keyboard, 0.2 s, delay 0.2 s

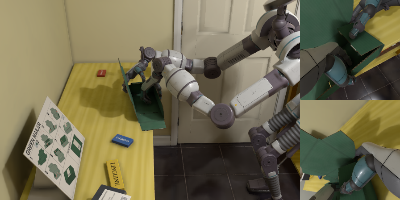R -103 1019 1839, 15 27 -95, -89 46 -1, 112, tips 23 -4 153, 30 129 154, 6 129 154. L 13 1073 1760, 30 95 6, 96 -29 -2, 41, tips 21 -25 154, 29 -87 153, 6 -87 153. Base. Camera 1902, -1 52 85, 100 1 0

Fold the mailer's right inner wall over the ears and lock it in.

R> d9 f1 w1 j1 z3 L> z3
